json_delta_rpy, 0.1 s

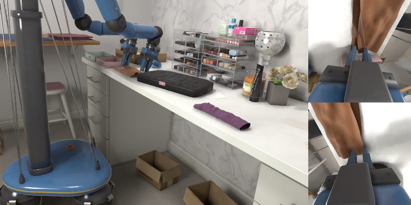R 479 -58 783, -31 -2 -95, 95 5 -31, 22. L 453 148 782, -30 -2 -95, -95 -5 30, 22. Base. Camera -310 -1421 1126, 51 80 -32, 85 -52 6

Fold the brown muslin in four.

{"right": {"position": {"x": 1.1, "y": -0.3, "z": 5.4}, "rotation": {"roll": -0.1, "pitch": -0.8, "yaw": 0.0}}, "left": {"position": {"x": 1.3, "y": 0.0, "z": 4.9}, "rotation": {"roll": 0.2, "pitch": -0.9, "yaw": 0.0}}}
